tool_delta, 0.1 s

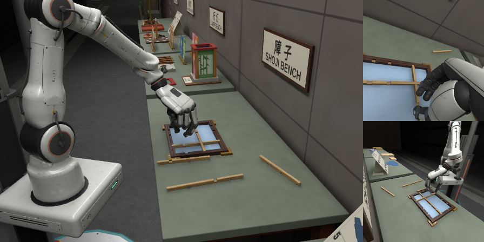R -22 564 1141, -3 100 6, 90 5 -42, 22, tips 22 45 176, 34 88 178, 9 88 178, -14 57 94, -30 56 85. Camera 634, -2 42 91, 100 4 0

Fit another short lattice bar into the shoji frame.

R465499500498499525501t500500500i500500500m500501500r500500500l501500500
